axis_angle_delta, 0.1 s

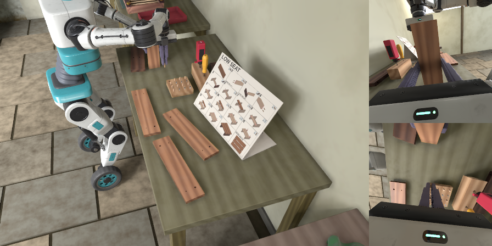R 434 -223 132, 1 0 -100, 99 -17 0, 6. L 435 -54 118, -16 -99 1, -99 16 -1, 68. Base. Camera -79 -1477 998, 32 64 -70, 89 -45 0

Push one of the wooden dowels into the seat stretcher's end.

right position: -0.4 3.3 3.7; rotation: 0.42 0.91 0.00 0.3; gripper: 0.0
left position: 0.0 0.0 -0.2; rotation: 0.85 0.51 0.13 0.4; gripper: 5.4
base: 0.0 0.0 0.0
